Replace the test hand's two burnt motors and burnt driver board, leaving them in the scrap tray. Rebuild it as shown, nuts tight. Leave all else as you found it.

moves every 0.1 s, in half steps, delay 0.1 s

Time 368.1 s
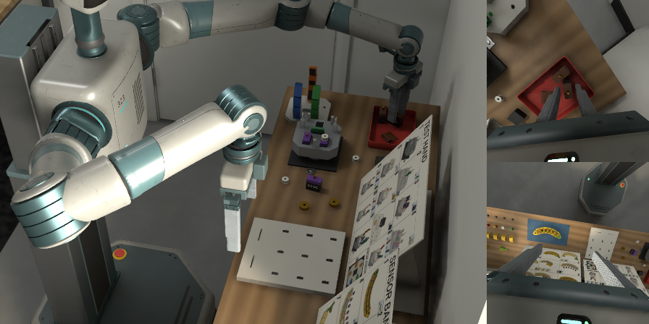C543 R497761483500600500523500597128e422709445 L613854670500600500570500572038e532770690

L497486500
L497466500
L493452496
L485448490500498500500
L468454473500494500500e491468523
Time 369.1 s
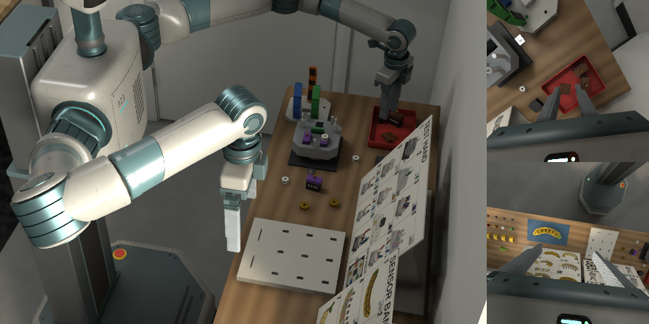C543 R497761483500600500523500597128e422708445 L601842657501600500564499576038e527761701

L400490408499484502500
L400494405499486502500e500494500
L400496405499486502500e503490490
L400498405499486502500
L400502408499484502500
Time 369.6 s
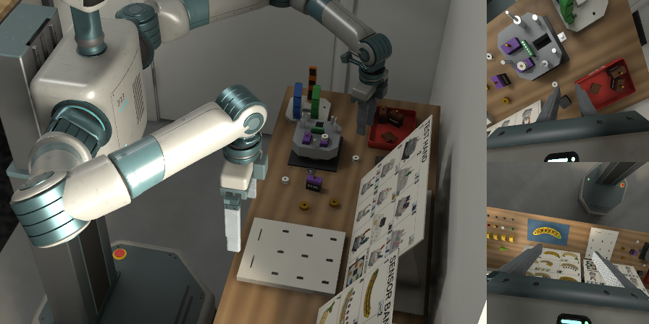C543 R497761483500600500523500597128e422709445 L581840637501600500556499583038e527759702

L401500406499484502500
L401504406499486502500
L401508406499486502500e522504453
L404512409499486502500e524506444
L406516413499486502500e523508441
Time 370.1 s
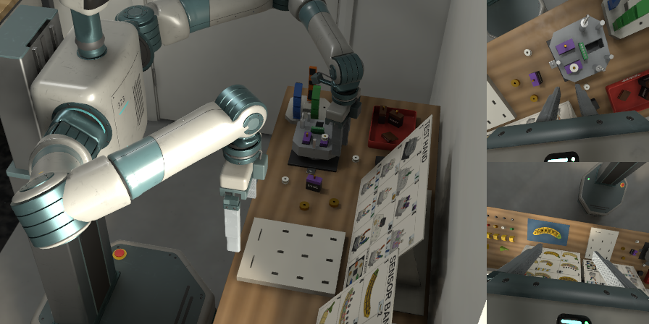C543 R497760483500600500523500597128e422708445 L561841617501600500546499589038e530759694

L419522426499488502500e520512449
L437524444499492502500
L462522465499494502500
L480514483
hold
